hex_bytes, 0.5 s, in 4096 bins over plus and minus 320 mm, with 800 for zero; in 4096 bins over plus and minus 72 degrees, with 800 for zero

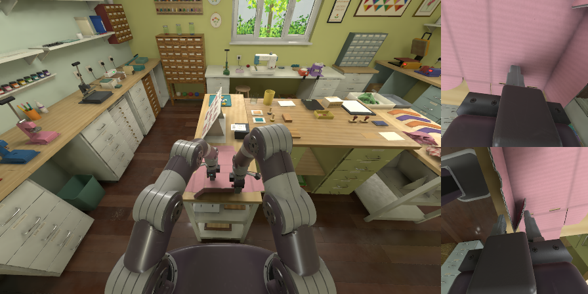R 90 712 419, 0 100 1, 2 -1 100, 41. L -49 754 505, 0 100 0, -2 0 -100, 0. Base. Camera 769, 0 70 72, 100 0 0

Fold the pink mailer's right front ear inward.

6DC8457FC80080080091D8028008007FE805803FEF800800800
